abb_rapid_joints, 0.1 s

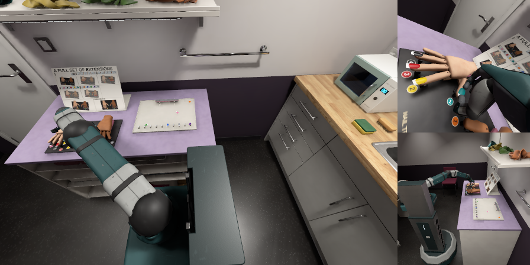R joints 44 73 43 26 5, 640 -537 57, 6 2 -100, 66 -75 2, 9, tips 17 29 106, 18 62 108, 6 44 69. Torso joints 656. Base. Head -94 52. Camera -65 98 781, -4 -62 -78, -100 7 0
MoveAbsJ [44.1,72.9,43.1,25.6,5.3], vmax, fine, tool0;
g_MoveTo 9.0;
Set_thumb [17.4,28.9,106.4];
Set_index [17.8,62.2,107.6];
Set_middle [6.4,43.6,69.3];
Set_torso [656.0];
Set_base [0.0,0.0,0.0];
Set_head [-93.8,51.7];

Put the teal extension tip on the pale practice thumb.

MoveAbsJ [44.2,73.4,42.8,25.6,4.0], vmax, fine, tool0;
g_MoveTo 7.8;
Set_thumb [17.3,29.5,105.4];
Set_index [17.8,60.6,106.7];
Set_middle [6.3,43.6,69.9];
